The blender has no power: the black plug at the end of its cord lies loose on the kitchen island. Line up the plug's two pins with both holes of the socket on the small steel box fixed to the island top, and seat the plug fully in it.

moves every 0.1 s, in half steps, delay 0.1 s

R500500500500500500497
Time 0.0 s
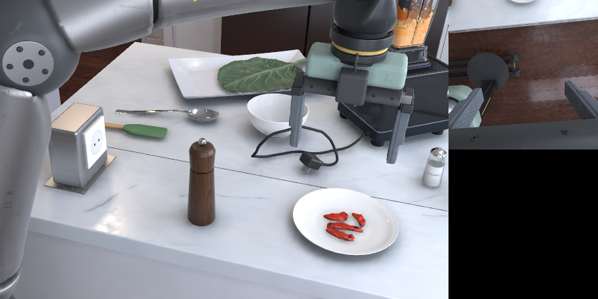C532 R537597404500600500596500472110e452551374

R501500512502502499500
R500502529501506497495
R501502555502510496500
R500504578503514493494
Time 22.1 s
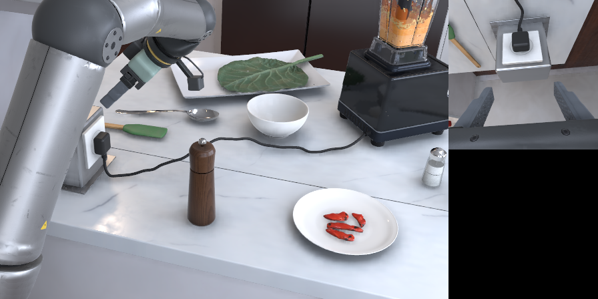C532 R447627500434573519472500404081e456560407

done
